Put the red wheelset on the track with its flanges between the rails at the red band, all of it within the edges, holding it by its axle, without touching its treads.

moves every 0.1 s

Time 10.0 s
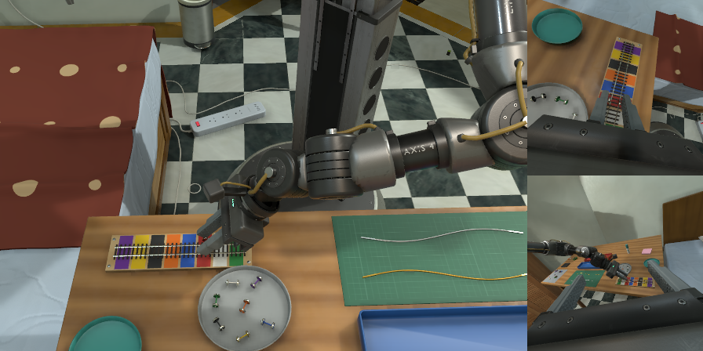C550 R442603428544521413410511458110e403622539 L476683362435576495492500600024e583616362

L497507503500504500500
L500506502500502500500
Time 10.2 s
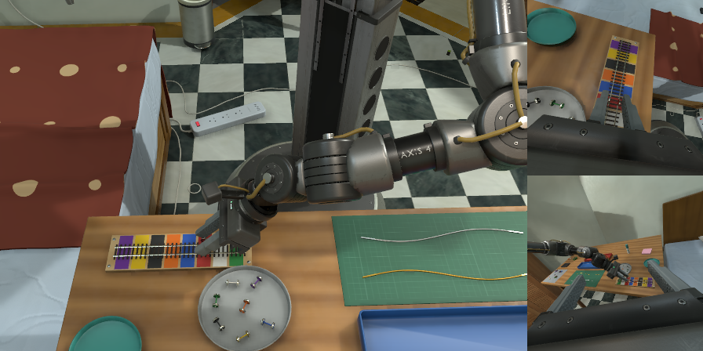C550 R442603428544521413410511458110e403622539 L476685362435576497496501600024e582616362

hold
hold
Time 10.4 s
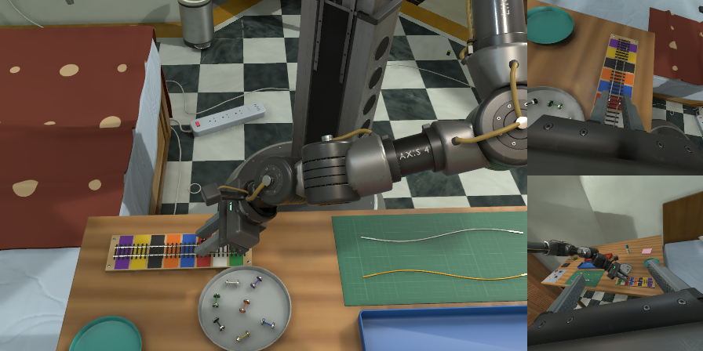C550 R442603428544521413410511458110e403622539 L475685363434575497497500600024e582616362

hold
L500501499
L499503499
